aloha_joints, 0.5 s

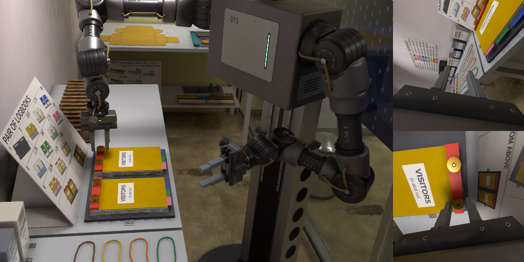R joints 94 37 -125 107 -58 -6 -90, 472 -292 904, 0 -1 -100, 92 -39 0, 33. L joints -12 17 -71 128 70 -7 -109, 366 113 969, 99 -6 -10, -10 1 -100, 40. Torso joints 825. Base. Camera 1024 861 1616, -57 -68 -46, -78 62 5
[-0.201, 0.303, -1.240, 2.234, 1.214, -0.124, -1.901, 0.36, 1.640, 0.649, -2.175, 1.872, -1.020, -0.108, -1.563, 0.30, 0.825, 0.000, 0.000, 0.000]

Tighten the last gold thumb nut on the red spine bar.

[-0.201, 0.304, -1.239, 2.230, 1.213, -0.123, -1.895, 0.36, 1.636, 0.646, -2.172, 1.869, -1.027, -0.109, -2.656, 0.30, 0.827, 0.000, 0.000, 0.000]
